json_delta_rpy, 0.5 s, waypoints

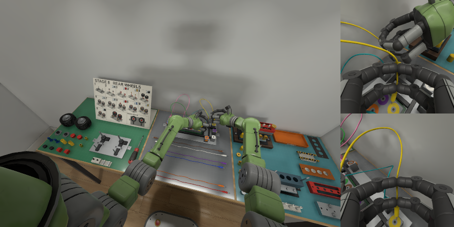R 745 -144 961, 63 61 -47, 70 -72 0, 0, tips 18 -6 132, 18 6 132, -18 6 132, -18 -8 131. L 668 -100 963, 54 -70 -47, -79 -61 0, 0, tips 18 5 133, 18 -6 133, -18 -7 133, -18 6 133. Base. Camera 112 15 1631, 65 14 -75, 21 -98 0

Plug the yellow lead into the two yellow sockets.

{"right": {"position": {"x": -5.4, "y": 1.9, "z": -7.3}, "thumb": {"thumb_x": 0.0, "thumb_y": 10.0, "thumb_z": -7.0}, "index": {"index_x": 0.0, "index_y": -15.5, "index_z": -10.5}, "middle": {"middle_x": 0.0, "middle_y": -15.6, "middle_z": -10.6}, "ring": {"ring_x": 0.0, "ring_y": 15.6, "ring_z": -10.0}}, "left": {"position": {"x": -8.1, "y": 4.5, "z": -6.3}, "thumb": {"thumb_x": 0.0, "thumb_y": -8.6, "thumb_z": -5.7}, "index": {"index_x": 0.0, "index_y": 11.0, "index_z": -7.1}, "middle": {"middle_x": 0.0, "middle_y": 11.4, "middle_z": -7.3}, "ring": {"ring_x": 0.0, "ring_y": -12.6, "ring_z": -7.8}}, "base": {"forward": -0.2, "left": -0.1, "turn_left": 0.0}}
